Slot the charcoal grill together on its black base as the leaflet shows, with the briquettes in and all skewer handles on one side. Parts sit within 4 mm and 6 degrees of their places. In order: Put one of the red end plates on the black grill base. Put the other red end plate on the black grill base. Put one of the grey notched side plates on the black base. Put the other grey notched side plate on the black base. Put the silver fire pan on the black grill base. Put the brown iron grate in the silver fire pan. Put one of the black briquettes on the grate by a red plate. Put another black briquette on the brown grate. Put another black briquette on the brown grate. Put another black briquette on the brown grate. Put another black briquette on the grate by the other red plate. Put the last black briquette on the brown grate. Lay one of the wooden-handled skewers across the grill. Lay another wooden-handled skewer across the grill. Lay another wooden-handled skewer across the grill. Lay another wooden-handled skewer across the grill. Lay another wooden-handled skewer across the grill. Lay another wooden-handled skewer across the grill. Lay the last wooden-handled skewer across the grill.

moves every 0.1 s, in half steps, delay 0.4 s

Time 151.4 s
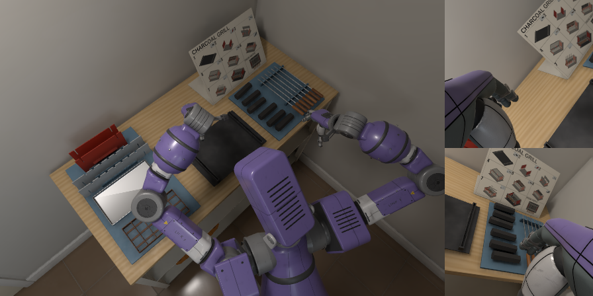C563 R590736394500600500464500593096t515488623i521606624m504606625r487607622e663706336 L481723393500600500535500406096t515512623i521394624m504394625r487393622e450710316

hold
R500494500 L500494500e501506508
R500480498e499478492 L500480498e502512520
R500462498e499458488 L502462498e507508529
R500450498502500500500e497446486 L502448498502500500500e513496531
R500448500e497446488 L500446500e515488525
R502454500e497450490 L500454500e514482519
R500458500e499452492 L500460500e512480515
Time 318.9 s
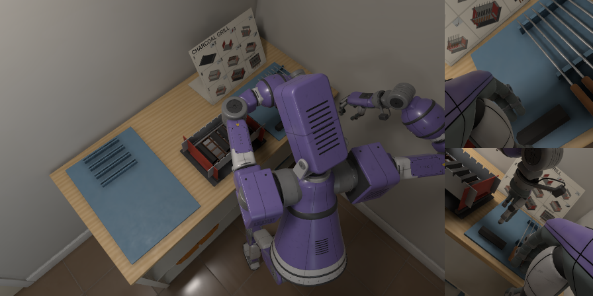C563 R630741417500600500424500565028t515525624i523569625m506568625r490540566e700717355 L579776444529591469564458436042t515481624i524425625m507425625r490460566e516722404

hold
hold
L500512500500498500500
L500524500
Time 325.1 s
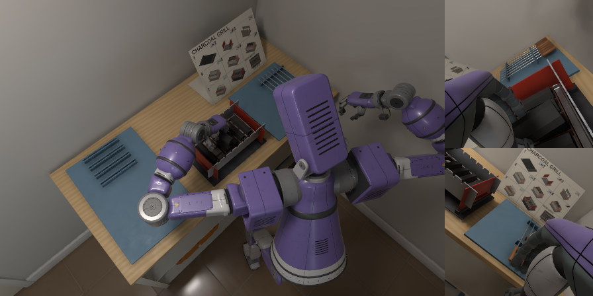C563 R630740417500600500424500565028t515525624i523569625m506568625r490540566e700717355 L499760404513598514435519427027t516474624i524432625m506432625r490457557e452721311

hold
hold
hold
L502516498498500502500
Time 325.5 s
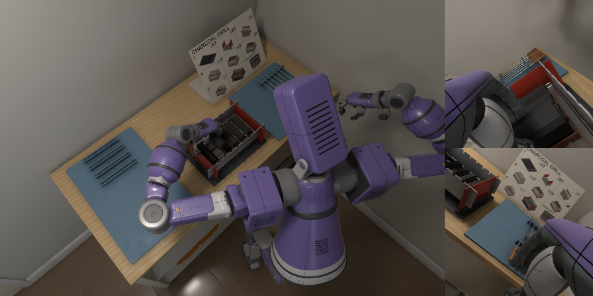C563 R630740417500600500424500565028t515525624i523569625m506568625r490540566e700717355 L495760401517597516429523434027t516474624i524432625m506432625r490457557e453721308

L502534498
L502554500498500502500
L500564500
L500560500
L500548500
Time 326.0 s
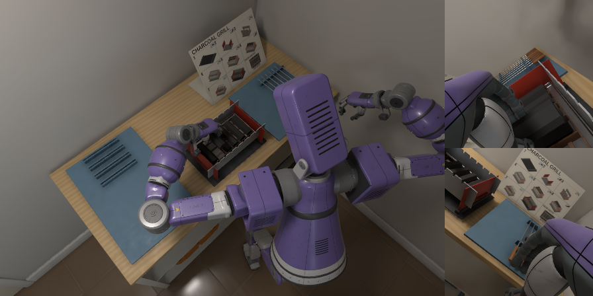C563 R630740417500600500424500565028t515525624i523569625m506568625r490540566e700717355 L495763401516598515428522434027t516474624i524432625m506432625r490457557e453721308

L500534500
L500524500
L500514500
hold
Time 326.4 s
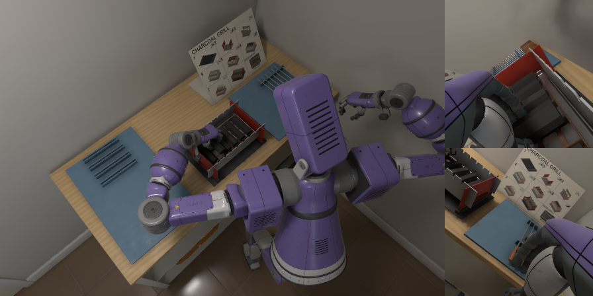C563 R630740417500600500424500565028t515525624i523569625m506568625r490540566e700717355 L495775401515598514428521434027t516474624i524432625m506432625r490457557e452722310

hold
hold
hold
Lt500495499m500502500
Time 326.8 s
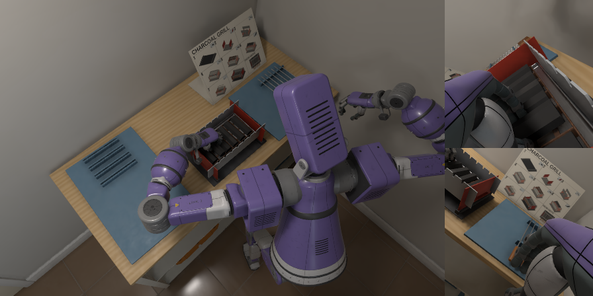C563 R630740417500600500424500565028t515525624i523569625m506568625r490540566e700717355 L495779401515598514428521434027t516474624i524432625m506432625r490457557e452722310

L502498502t500498500i500501500m500501500
Lt500501500i500499500m500499500
L502498502t500501500i500498500
Lt500502500i500498500m500498500
Lt500502500i500498500m500497500
hold
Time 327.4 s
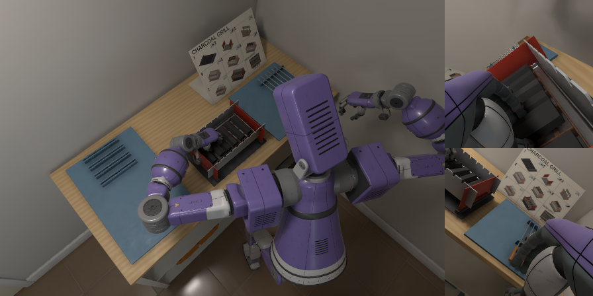C563 R630740417500600500424500565028t515525624i523569625m506568625r490540566e700717355 L495779401515598514428521434028t516474625i524432625m506432626r490457557e452722311

Lt500501500
Lr500501504
hold
L500500500498500500500t500496500i500503500m500503500r500502508
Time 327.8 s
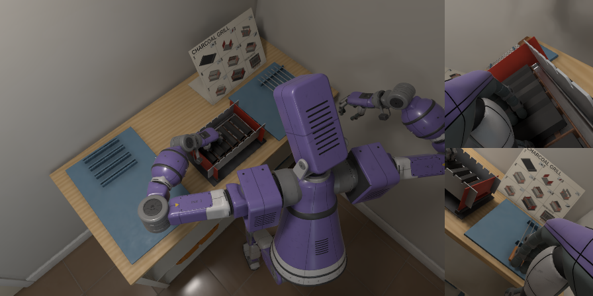C563 R630740417500600500424500565028t515525624i523569625m506568625r490540566e700717355 L495779402515598514428521434033t515477625i524429625m506429626r490457557e452722311

L500502500494500505500t500494500i500505500m500506500
L498502498493500509500t500494500i500505500
L498502498491500511500t500495500i500505500m500505500
L498502498491500509500t500496499i500501500m500502499
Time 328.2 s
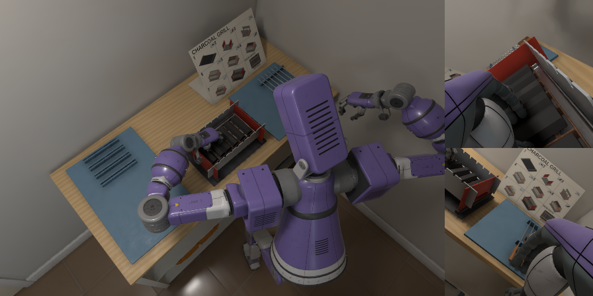C563 R630740417500600500424500565028t515525624i523569625m506568625r490540566e700717355 L495779402515598514428521434034t515477625i524429625m506428626r490458561e452722311

L498502498493500507500t500494498i499502499m500503498r500500497
Lt500495498
Lr500500497
Lr500500497
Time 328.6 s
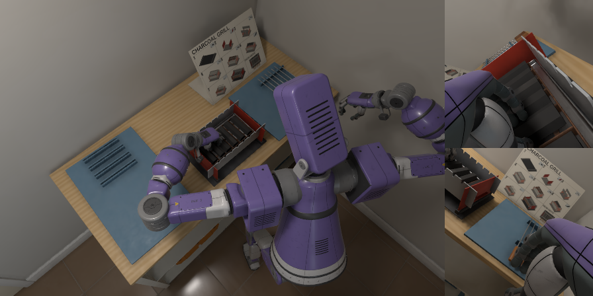C563 R630740417500600500424500565028t515525624i523569625m506568625r490540566e700717355 L495779401510599509427513433023t515472625i524434626m506434626r490460566e452723313

hold
Lr500499497
hold
hold
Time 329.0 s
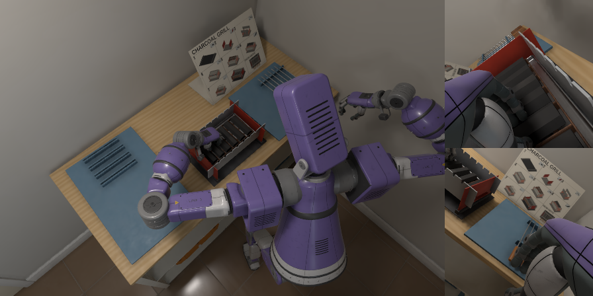C563 R630740417500600500424500565028t515525624i523569625m506568625r490540566e700717355 L494779401507599507427510432022t515471624i523434625m507433625r490460563e452723313

Lt500498500i500501500m500502500
L500496500t500500501i500501500m500501500r500501501
L500488500t500501500i500499500m500499500
L500478500
L500468500
L500458500t500502500m500499500r500500502
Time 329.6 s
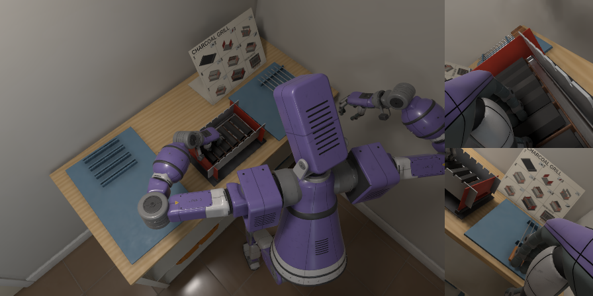C563 R630740417500600500424500565028t515525624i523569625m506568625r490540566e700717355 L494779401507599507427510432023t515471624i523434625m507433625r490459559e452723313

L500442500t500502500i500499500r500500504
L500430500t500502500r500500504
L500432502r500500503
L502452500r500500502
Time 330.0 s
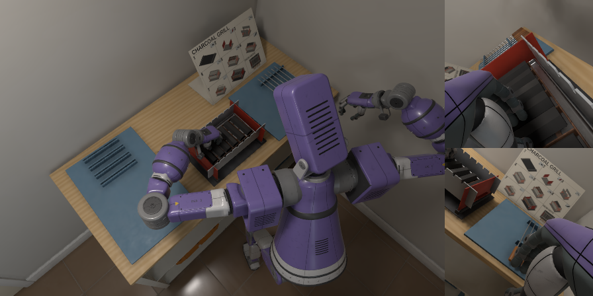C563 R630740417500600500424500565028t515525624i523569625m506568625r490540566e700717355 L494774401507599507427510432024t515472624i523433625m507432625r490460560e452722313

L500474500
hold
hold
hold
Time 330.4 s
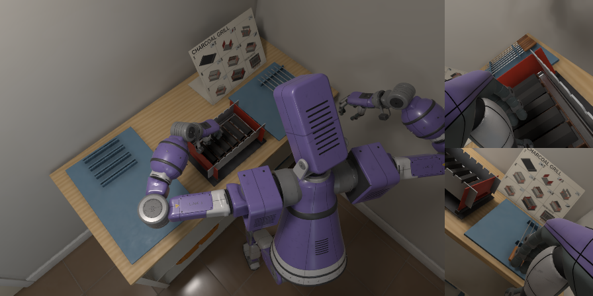C563 R630740417500600500424500565028t515525624i523569625m506568625r490540566e700717355 L495761401507599507427510432027t515474624i523432625m507432625r490460565e452721313

hold
L502500502500506500500
L502500504500516500500
L502500504500526500500
L502502504498534502500
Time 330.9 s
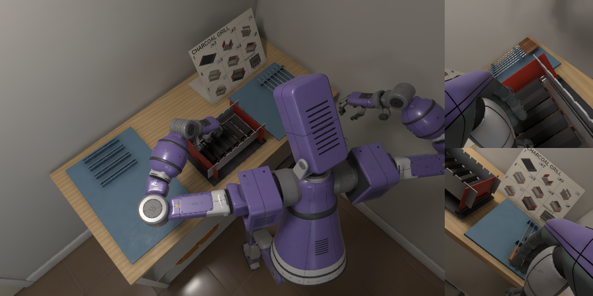C563 R630740417500600500424500565028t515525624i523569625m506568625r490540566e700717355 L494759401507599507427510432027t515474624i523432625m507432625r490460566e452721313

L504502504498538502500
L505502506498540502500
L505502506498540502500
L505502506498540502500
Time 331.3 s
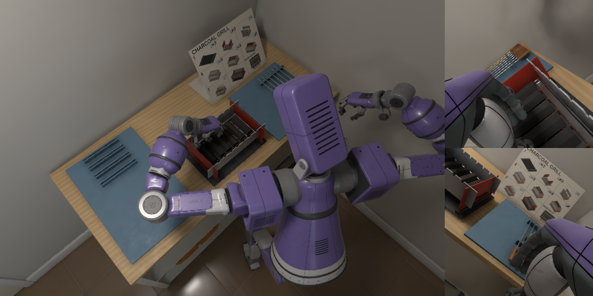C563 R630740417500600500424500565028t515525624i523569625m506568625r490540566e700717355 L495759401508600505417509445027t515474624i523432625m507432625r490460566e451721318

L505502506500540504500
L505502506500540504500
L504502504500540502500
L504502504498540502500
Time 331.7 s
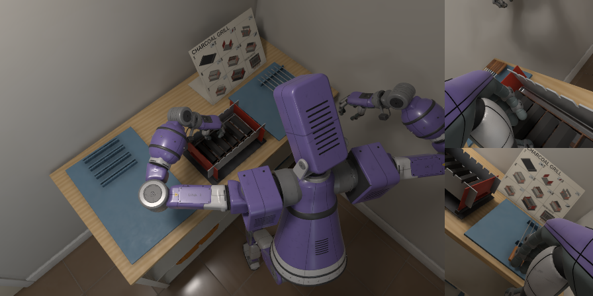C563 R630740417500600500424500565028t515525624i523569625m506568625r490540566e700717355 L496760402507600502404508472027t515474624i523432625m507432625r490460566e451723328

L505502506498540504500e507500550
L505500506500540504500
L505500506500538502500
L504502504500540502500
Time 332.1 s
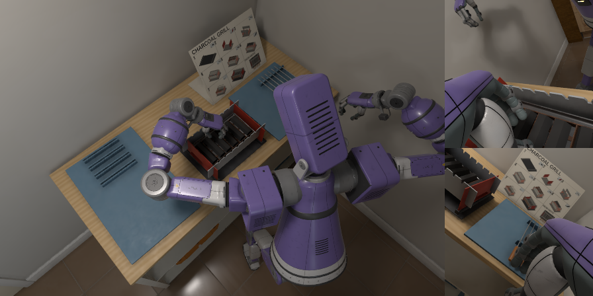C563 R630740417500600500424500565028t515525624i523569625m506568625r490540566e700717355 L497760403506600500400506500027t515474624i523432625m507432625r490460566e451724337

L504502504500540504500
L504502504500540504500
L507502505502540502500e512496539
L505502506502540502500
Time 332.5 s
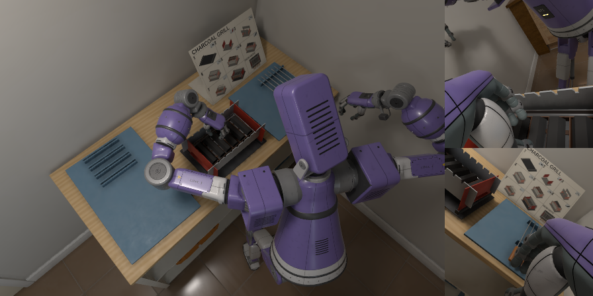C563 R630740417500600500424500565028t515525624i523569625m506568625r490540566e700717355 L498760404504600499404504529027t515474624i523432625m507432625r490460566e453724347

L504502504502538504500
L504502504500536504500
L504500504500530502500
L502500502500520500500
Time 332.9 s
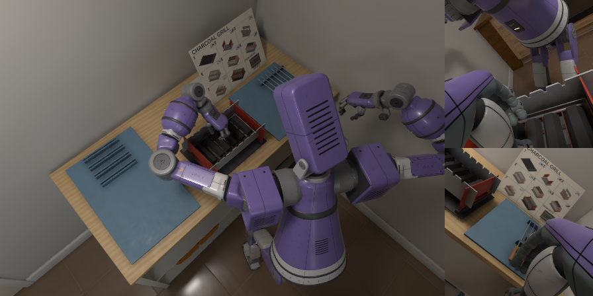C563 R630741417500600500424500565028t515525624i523569625m506568625r490540566e700717355 L499761405502600499417502556027t515474624i523432625m507432625r490460566e456724355

L500500500500510500500
hold
hold
Li500499500
